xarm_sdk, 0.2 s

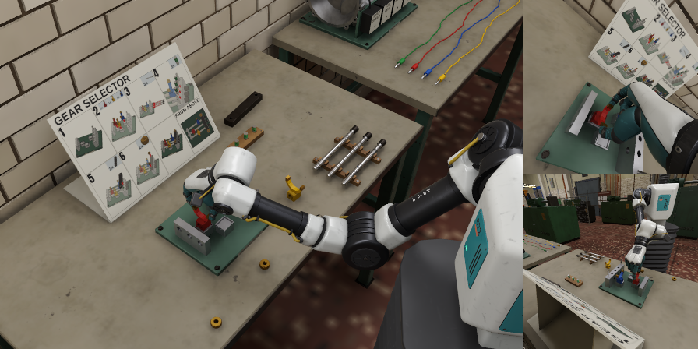R 594 -257 949, -1 0 -100, 85 -52 -1, 29, tips 15 16 124, 16 76 126, 6 45 63, -10 43 56, -22 41 51. Base. Camera 343 569 1954, 9 -69 -72, -99 -14 1
arm.set_servo_cartesian([594.4, -257.0, 949.1, -179.3, 0.2, 58.6])
arm.set_gripper_position(259)
arm.move_thumb(15.0, 15.9, 124.3)
arm.move_index(15.9, 75.6, 125.5)
arm.move_middle(6.2, 44.7, 62.6)
arm.move_ring(-10.2, 43.3, 55.6)
arm.move_little(-21.8, 41.5, 50.9)
base.move(0.0, 0.0, 0.0)

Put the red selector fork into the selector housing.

arm.set_servo_cartesian([594.2, -257.1, 945.2, -179.3, 0.2, 58.4])
arm.set_gripper_position(124)
arm.move_thumb(16.9, 38.2, 119.5)
arm.move_index(18.0, 52.7, 120.3)
arm.move_middle(6.2, 44.7, 62.5)
arm.move_ring(-10.5, 42.8, 55.8)
arm.move_little(-21.4, 41.4, 50.9)
